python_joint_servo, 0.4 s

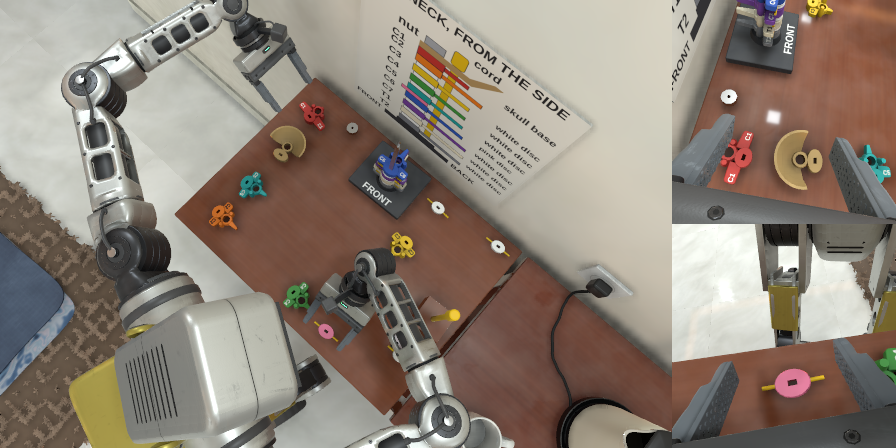R joints 80 13 -98 94 -60 103 -116, 255 -42 66, -68 -25 -69, -34 94 0, 80. L joints 105 80 -103 78 134 -83 101, 443 409 186, 18 -65 -73, -96 -26 0, 80. Torso joints 360. Base. Camera 263 -67 1117, 12 19 -97, 86 -52 0
right.servo_j([1.394, 0.226, -1.704, 1.641, -1.040, 1.792, -2.029])
right.gripper.move(0.080)
left.servo_j([1.828, 1.399, -1.794, 1.359, 2.337, -1.448, 1.763])
left.gripper.move(0.080)
torso.move(0.360)
base.move(0.000, 0.000, 0.000)

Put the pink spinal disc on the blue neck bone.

right.servo_j([1.363, 0.219, -1.723, 1.616, -1.077, 1.775, -2.053])
